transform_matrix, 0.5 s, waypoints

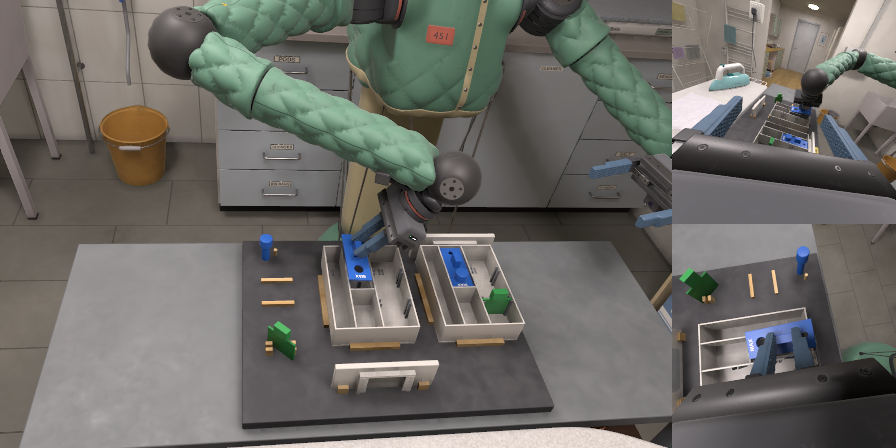R 706 -309 116, -8 -61 -79, -99 -1 11, 22. L 782 78 293, 17 -98 -7, -99 -17 1, 110. Camera 1408 -528 825, -72 17 -67, 13 98 11
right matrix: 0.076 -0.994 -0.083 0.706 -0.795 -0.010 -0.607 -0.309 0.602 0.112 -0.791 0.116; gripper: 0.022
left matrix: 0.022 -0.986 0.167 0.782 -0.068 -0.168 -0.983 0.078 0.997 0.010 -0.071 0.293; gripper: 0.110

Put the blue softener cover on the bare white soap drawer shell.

right matrix: 0.049 -0.993 -0.104 0.704 -0.797 0.024 -0.604 -0.307 0.602 0.113 -0.790 0.110; gripper: 0.000
left matrix: 0.020 -0.986 0.167 0.781 -0.068 -0.168 -0.983 0.078 0.997 0.009 -0.071 0.293
